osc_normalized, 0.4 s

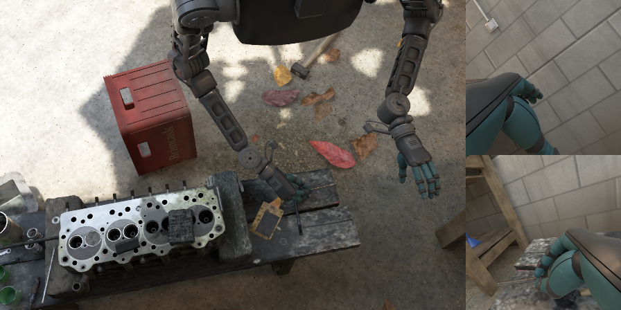R 307 25 40, 4 81 -59, 99 3 10, 0, tips 15 39 124, 23 51 124, 6 56 125, -11 43 56. L 448 252 279, 70 5 -71, -71 -5 -70, 96, tips 15 12 123, 21 -106 124, 4 -106 125, -13 -107 122. Base. Camera 838 -327 1432, -45 9 -89, 20 98 0

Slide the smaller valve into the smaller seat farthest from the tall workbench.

[0.004, 0.010, -0.101, 0.015, 0.002, -0.023, 1.00, -0.003, -0.017, 0.008, 0.007, 0.004, 0.008, 0.000, 0.000, 0.000, 0.000, -0.002, 0.017, 0.000, 0.000, 0.000, 0.000, 0.000, 0.000, -1.00, 0.000, 0.000, 0.000, 0.000, 0.000, 0.000, 0.000, 0.000, 0.000, 0.000, 0.000, 0.000, 0.000, 0.000, 0.000]
